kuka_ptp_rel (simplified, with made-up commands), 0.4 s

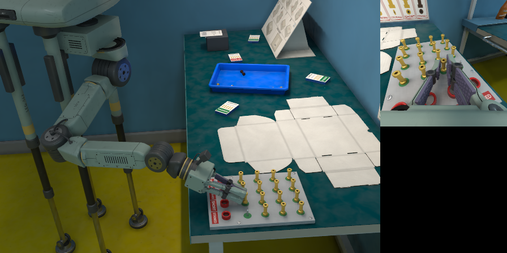R joints 94 74 -87 102 -108 26 2, 827 -320 48, 94 9 -34, 9 -100 1, 13. Torso joints 535. Base. Camera 1121 -1182 839, -38 76 -53, 91 41 -7

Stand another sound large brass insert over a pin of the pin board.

PTP_REL {A1 0.01, A2 -0.24, A3 -0.19, A4 -0.11, A5 -0.14, A6 -0.18, A7 -0.16}
GRIP(27.9)
